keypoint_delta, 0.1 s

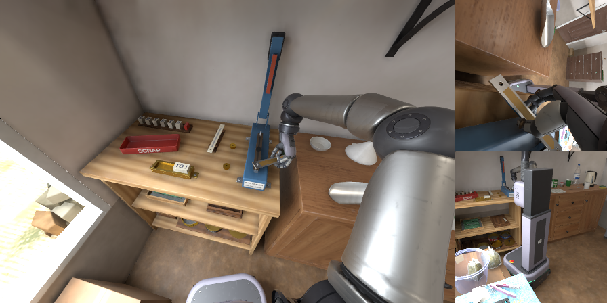R 178 428 371, -46 88 9, 43 31 -85, 22, tips 13 22 104, 20 57 105, 5 57 105, -8 34 52. Base. Head -7 46. Camera 1282, 0 72 70, 100 0 0

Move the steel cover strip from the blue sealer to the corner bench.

R500500500507505487494495513t501509497i499494499m500495499r500500497 B500500500 E500500
